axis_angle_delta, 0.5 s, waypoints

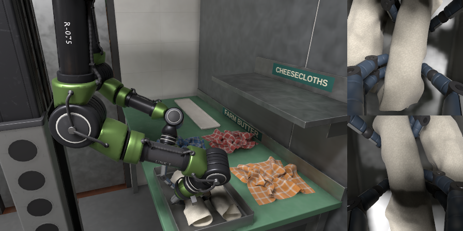R 323 -164 836, 25 49 -84, 97 -13 21, 49, tips 0 -31 144, 12 34 146, -12 36 147. L 324 -72 836, 25 -49 -84, -97 -13 -21, 48, tips 0 32 145, 12 -34 147, -12 -32 146. Base. Camera 83 -729 1393, 28 88 -39, 95 -31 -1

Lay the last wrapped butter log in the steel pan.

right position: -0.2 0.0 -0.1; rotation: -0.57 0.05 0.82 0.4; gripper: 3.5; thumb: 0.0 1.9 -0.5; index: 0.0 -1.6 -0.3; middle: 0.0 -1.6 -0.3
left position: -0.2 0.0 -0.1; rotation: 0.25 0.33 -0.91 0.4; gripper: 3.4; thumb: 0.0 -1.9 -0.5; index: 0.0 1.7 -0.3; middle: 0.0 1.5 -0.4
base: 0.0 0.0 0.0
